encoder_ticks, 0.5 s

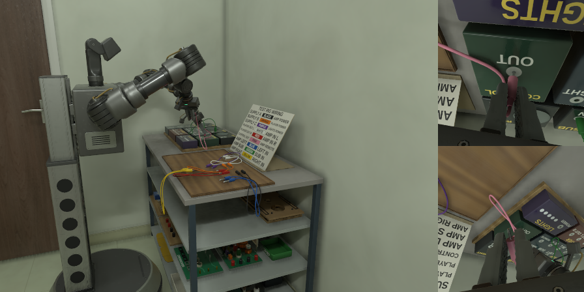R joints 121 10 -101 110 -54 4 142, 497 56 223, 29 41 -86, -82 58 0, 11. L joints 109 38 -115 103 -56 -13 143, 637 259 99, 50 -8 -87, 17 99 1, 11. Torso joints 633. Base. Camera 39 -1516 501, 35 90 -26, 93 -36 0
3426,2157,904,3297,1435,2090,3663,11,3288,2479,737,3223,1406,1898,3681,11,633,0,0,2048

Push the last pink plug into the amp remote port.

3425,2156,903,3292,1435,2091,3660,0,3260,2479,735,3216,1423,1882,3669,0,633,0,0,2048
